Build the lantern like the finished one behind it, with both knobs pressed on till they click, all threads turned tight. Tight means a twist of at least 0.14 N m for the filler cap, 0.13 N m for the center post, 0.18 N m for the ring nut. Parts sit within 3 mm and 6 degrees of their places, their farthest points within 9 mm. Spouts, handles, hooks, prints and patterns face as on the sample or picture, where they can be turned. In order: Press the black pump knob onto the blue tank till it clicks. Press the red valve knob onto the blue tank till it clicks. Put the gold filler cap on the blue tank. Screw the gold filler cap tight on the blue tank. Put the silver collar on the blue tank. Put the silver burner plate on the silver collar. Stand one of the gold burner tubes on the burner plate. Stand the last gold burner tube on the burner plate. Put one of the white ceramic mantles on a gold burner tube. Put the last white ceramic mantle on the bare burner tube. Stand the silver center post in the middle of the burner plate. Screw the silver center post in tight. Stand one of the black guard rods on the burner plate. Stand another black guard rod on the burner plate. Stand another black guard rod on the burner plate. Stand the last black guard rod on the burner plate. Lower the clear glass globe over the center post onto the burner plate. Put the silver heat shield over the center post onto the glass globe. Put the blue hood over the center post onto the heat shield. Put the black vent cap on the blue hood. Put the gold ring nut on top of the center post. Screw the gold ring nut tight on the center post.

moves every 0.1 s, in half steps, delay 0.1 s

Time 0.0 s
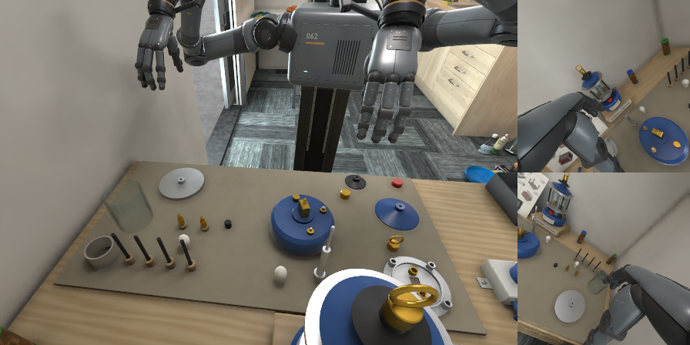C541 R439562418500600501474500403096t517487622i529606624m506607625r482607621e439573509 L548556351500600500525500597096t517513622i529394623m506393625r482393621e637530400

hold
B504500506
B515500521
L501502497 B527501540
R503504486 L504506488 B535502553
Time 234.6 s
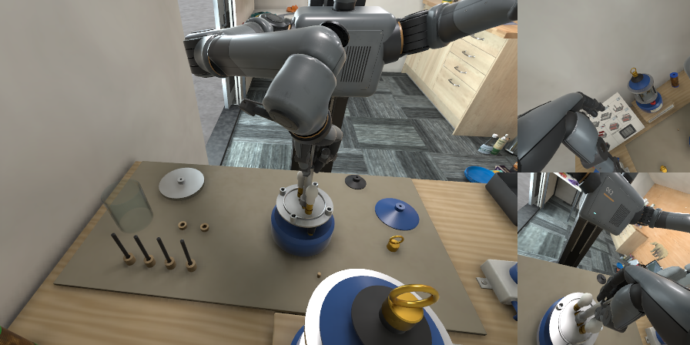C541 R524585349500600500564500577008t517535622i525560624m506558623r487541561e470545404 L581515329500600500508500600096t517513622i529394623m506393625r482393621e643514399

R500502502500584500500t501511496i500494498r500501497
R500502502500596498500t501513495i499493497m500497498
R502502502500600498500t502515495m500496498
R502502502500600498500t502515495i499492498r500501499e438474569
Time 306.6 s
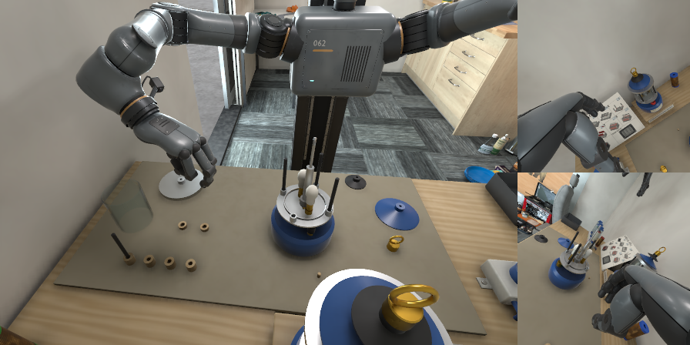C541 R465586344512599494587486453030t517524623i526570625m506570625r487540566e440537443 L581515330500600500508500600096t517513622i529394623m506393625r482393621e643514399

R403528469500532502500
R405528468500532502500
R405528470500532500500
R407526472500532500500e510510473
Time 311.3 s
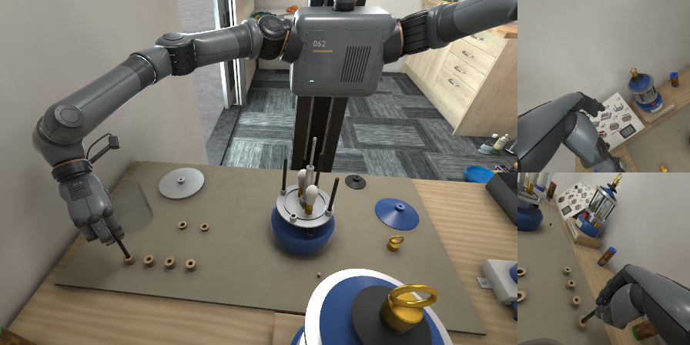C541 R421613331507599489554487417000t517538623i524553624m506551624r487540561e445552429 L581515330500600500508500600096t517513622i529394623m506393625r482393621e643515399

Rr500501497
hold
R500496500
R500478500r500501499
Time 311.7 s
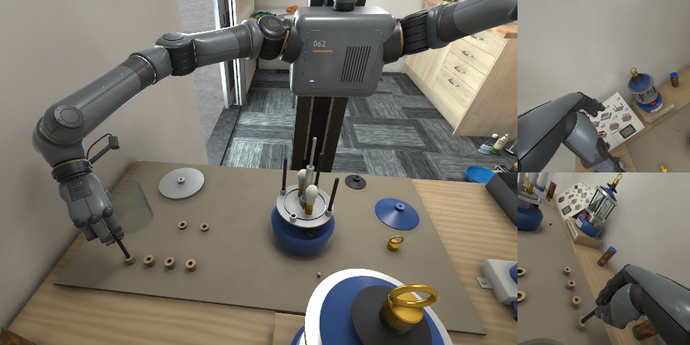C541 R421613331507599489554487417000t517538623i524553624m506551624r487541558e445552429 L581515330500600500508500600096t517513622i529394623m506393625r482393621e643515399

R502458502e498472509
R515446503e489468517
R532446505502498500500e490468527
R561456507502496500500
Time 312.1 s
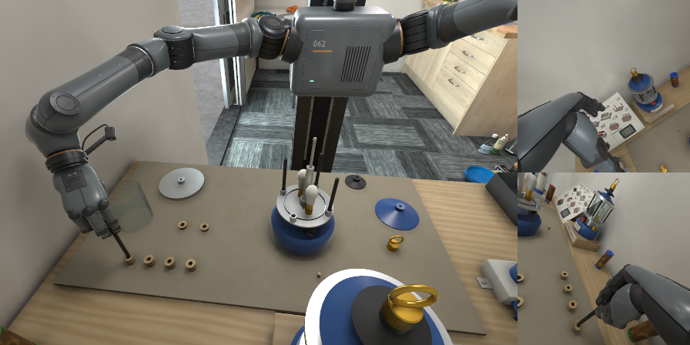C541 R423606331507599489554487417000t517538623i524553624m506551624r487542557e444548431 L581515329500600500508500600096t517513622i529394623m506393625r482393621e643514399

R586468507500494500500
R601472510500494500500
R605472511500494500500
R605472511500492500500
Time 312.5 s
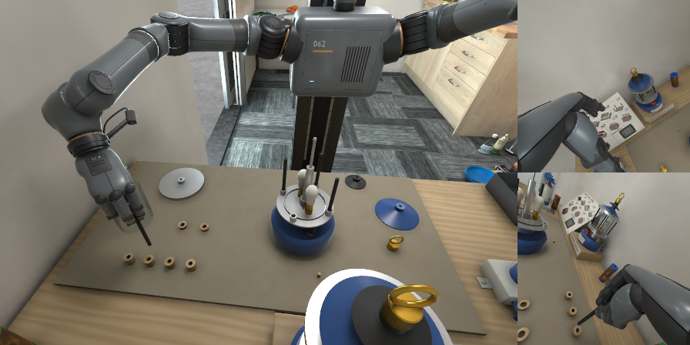C541 R439598332507599490557488419000t517538623i524553624m506551624r487542557e440542440 L581515329500600500508500600096t517513622i529394623m506393625r482393621e643515399

R605472509500492498500e498478519
R605472509500494498500e500478510
R603472510500494500500e501484506
R603472510500492500500e504486499
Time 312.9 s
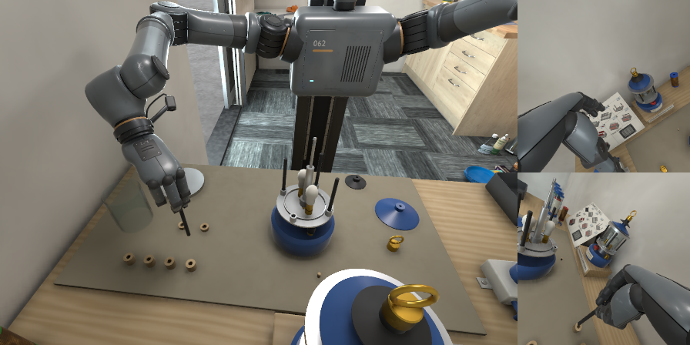C541 R462592334508599490561487422000t517538623i524553624m506551624r487542557e439537444 L581515330500600500508500600096t517513622i529394623m506393625r482393621e643514399

R603470510500492498500
R603472510502494498500
R605472509500494500500
R605472509500492500500
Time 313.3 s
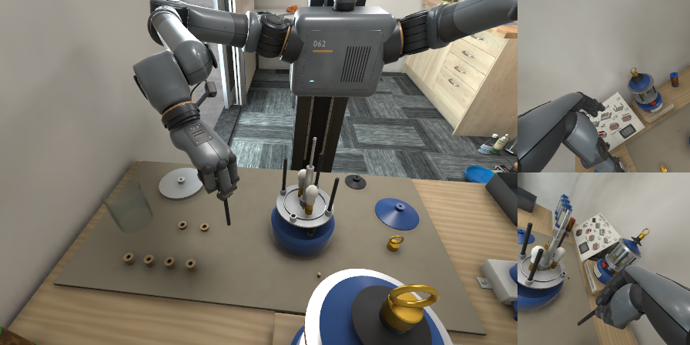C541 R484585336509599491565487425000t517538623i524553624m506551624r487542557e441534443 L581515330500600500508500600096t517513622i529394623m506393625r482393621e643515399

R601472510500492500500
R594474509500494500500e514488472
R584476508500494498500e516488472
R565482508
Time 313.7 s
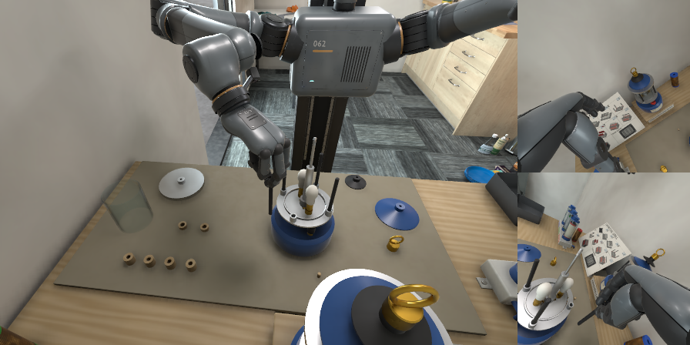C541 R506580338509599491569488429000t517538623i524553624m506551624r487542557e443533437 L581515330500600500508500600096t517513622i529394623m506393625r482393621e643514399

R544488504500498500500
R523494503
hold
hold
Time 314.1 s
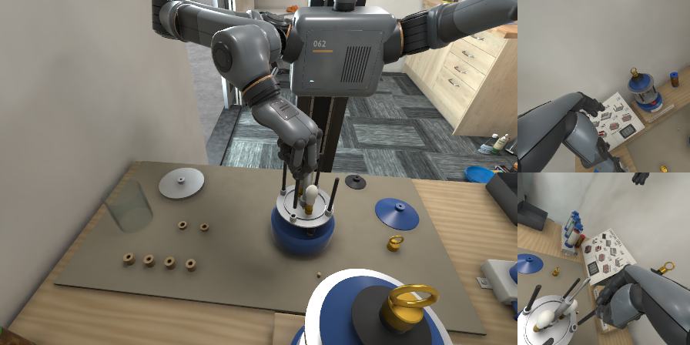C541 R517577339509599491570488430000t517538623i524553624m506551624r487542557e445531433 L581515329500600500508500600096t517513622i529394623m506393625r482393621e643515399

hold
hold
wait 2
Rt499506499r500501499
hold
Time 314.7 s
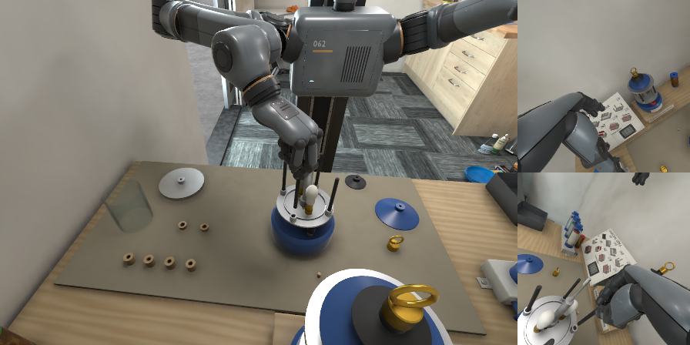C541 R517577339509599491570487430000t517538623i524553624m506551624r487542557e445532434 L581515330500600500508500600096t517513622i529394623m506393625r482393621e643515399

hold
Rt501506498
hold
R500500500
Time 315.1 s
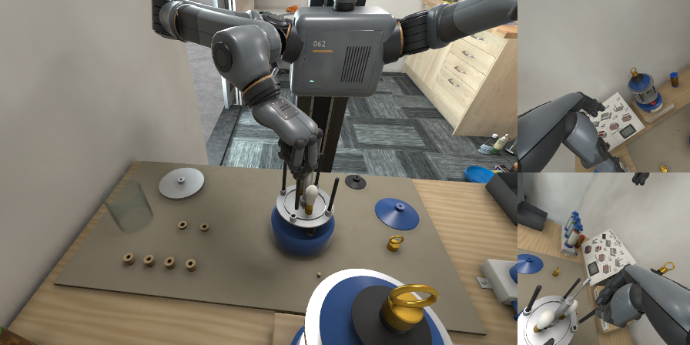C541 R517577339509599491570487430000t516538623i524553624m506551624r486543556e445532434 L581515330500600500508500600096t517513622i529394623m506393625r482393621e643515399

R498510500
R498520500
R498526500
R498524502
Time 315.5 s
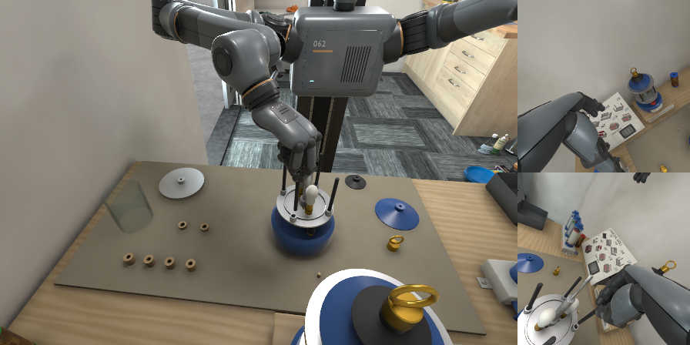C541 R517579339509599491570487430000t517538623i524553624m506551624r486543556e445532434 L581515330500600500508500600096t517513622i529394623m506393625r482393621e643515399

R498516502
R500508498
R502504498
R502504498
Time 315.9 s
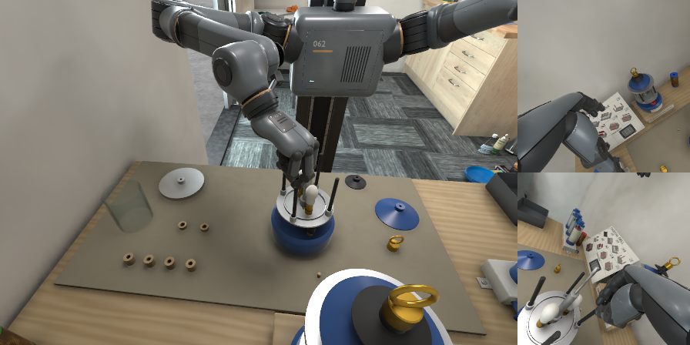C541 R516583339509599491570487430000t517538623i524553624m506551624r486543556e445533433 L581515330500600500508500600096t517513622i529394623m506393625r482393621e643515399

R502506498
R500506498
R500506500
R500508502
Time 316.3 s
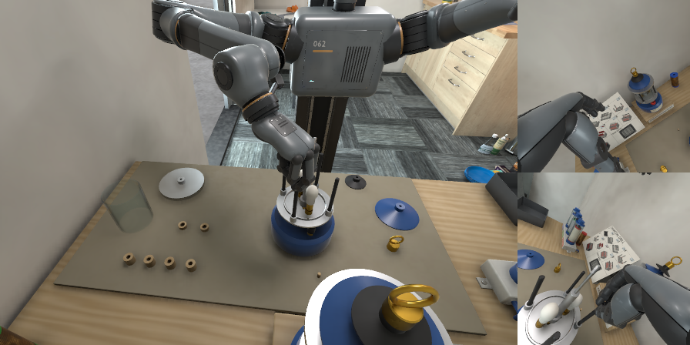C541 R516584338509599491570487430000t517539623i524553624m506551624r486543556e445534433 L581515330500600500508500600096t517513622i529394623m506393625r482393621e643515399

hold
hold
hold
R500508500
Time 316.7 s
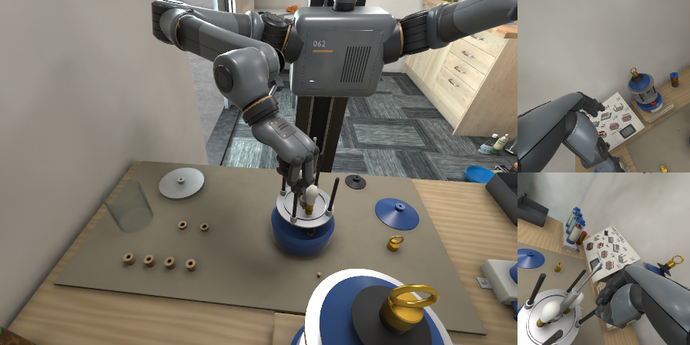C541 R517585339509599491570487430000t517539623i524553624m506551624r486543556e445534433 L581515330500600500508500600096t517513622i529394623m506393625r482393621e643515399

R500518500t500504499i500497499m500498499
Rt500501500i500499500m500499500
R500504500t500499500i500501500m500501500
Rt500499500i500501500m500502500
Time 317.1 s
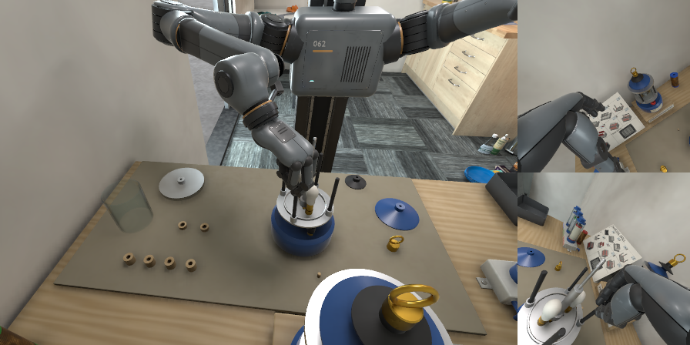C541 R516587338509599491570487430000t517538623i524554625m506551625r486543556e445535433 L581515330500600500508500600096t517513622i529394623m506393625r482393621e643515399

Rt500498500i500502500m500502500
Rt500498500i500503500m500503500
Rt500494500i501507500m500508500r500499502
Rt500491500i501511500m500514500r500499505
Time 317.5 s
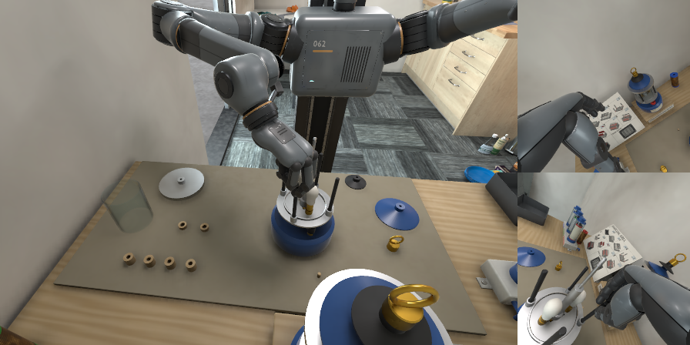C541 R516588338509599491570487430003t517536623i524556625m506554624r486543556e445535433 L581515330500600500508500600096t517513622i529394623m506393625r482393621e643515399

Rt500493500i501508500m500510500r500499505
Rt500497500r500499505
Rr500499505
Rr500499505
